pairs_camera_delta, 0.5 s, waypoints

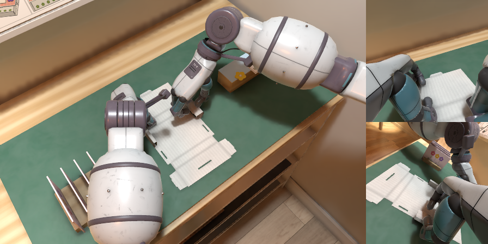R 24 -37 903, 2 54 84, -81 50 -30, 8, tips 24 38 133, 26 79 135, 9 54 92. L -119 -31 937, 27 30 91, 63 67 -41, 20, tips 26 -30 131, 25 -87 134, 9 -54 91. Base. Camera 1579, -2 -54 -84

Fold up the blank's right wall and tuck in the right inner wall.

R: position x=-4 y=+4 z=+5 rotation rx=-0.1 ry=+0.1 rz=+0.0 grip=+1 thumb thumb_x=+0 thumb_y=-1 thumb_z=+0 index index_x=+0 index_y=-1 index_z=+0 middle middle_x=+0 middle_y=+0 middle_z=+1 | L: position x=+0 y=+6 z=+8 rotation rx=+0.0 ry=-0.1 rz=+0.1 grip=+2 thumb thumb_x=-2 thumb_y=+1 thumb_z=+2 index index_x=-1 index_y=-1 index_z=+1 middle middle_x=+0 middle_y=+0 middle_z=+0 | base forward=+0 left=+0 turn_left=+0.0
